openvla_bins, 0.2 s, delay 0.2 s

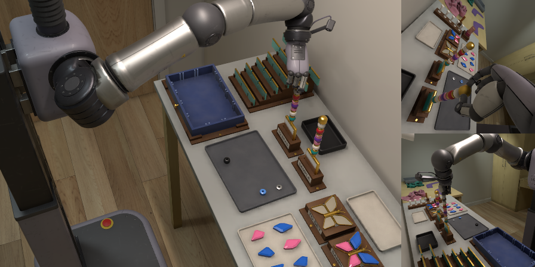R 243 -117 1278, 0 66 75, -6 75 -66, 9, tips 14 24 91, 15 53 91, 5 37 53, -8 36 47. Base. Camera 1088, 0 -67 -75

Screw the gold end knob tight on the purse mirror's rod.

128 129 128 128 84 79 49 128 127 128 128 129 128 128 128 128 128 128 128 128 128 128
